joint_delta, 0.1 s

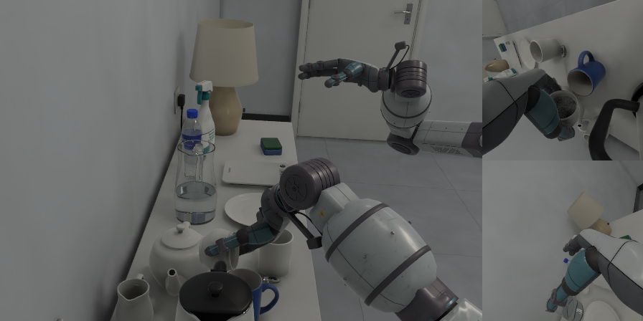R joints 87 58 -18 141 22 -94 139, 696 -304 385, 91 40 -13, 40 -92 -2, 119, tips 21 -14 152, 30 130 154, 6 130 155. L joints 107 46 -51 97 73 -73 -94, 913 224 157, 86 10 -51, 23 81 54, 80, tips 21 -7 153, 30 -108 155, 6 -107 154. Torso joints 258. Camera 871 1136 765, 1 -91 -41, -100 -4 5

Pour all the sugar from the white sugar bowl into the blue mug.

R500500500500499499500500 L451535520560456591491485t501467497i499522498m501511498
